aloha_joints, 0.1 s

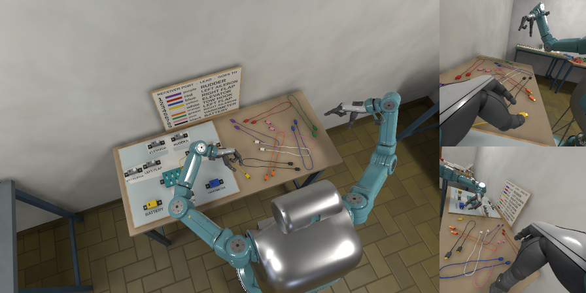R joints 66 60 -1 89 100 -106 -11, 471 -389 250, -4 30 -95, 75 63 17, 72, tips 15 -12 123, 16 105 124, 6 44 74. L joints 81 37 -66 79 126 -81 -9, 470 97 91, -71 -30 -64, -43 90 6, 15, tips 15 -26 124, 15 -68 125, 7 -44 74. Torso joints 227. Base. Camera 23 318 1356, 41 -13 -90, -33 -94 -2
[1.406, 0.648, -1.155, 1.385, 2.206, -1.405, -0.155, 0.16, 0.015, -0.026, 0.124, 0.015, -0.068, 0.125, 0.007, -0.044, 0.074, 1.148, 1.042, -0.016, 1.562, 1.748, -1.846, -0.198, 0.75, 0.015, -0.012, 0.123, 0.016, 0.105, 0.124, 0.006, 0.044, 0.074, 0.227, 0.000, 0.000, 0.000]

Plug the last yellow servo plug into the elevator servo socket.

[1.352, 0.498, -1.157, 1.156, 2.229, -1.492, -0.322, 0.16, 0.016, -0.026, 0.124, 0.015, -0.068, 0.125, 0.007, -0.044, 0.074, 1.148, 1.042, -0.015, 1.562, 1.748, -1.846, -0.197, 0.75, 0.015, -0.012, 0.123, 0.016, 0.106, 0.124, 0.006, 0.044, 0.074, 0.227, 0.000, 0.000, 0.000]
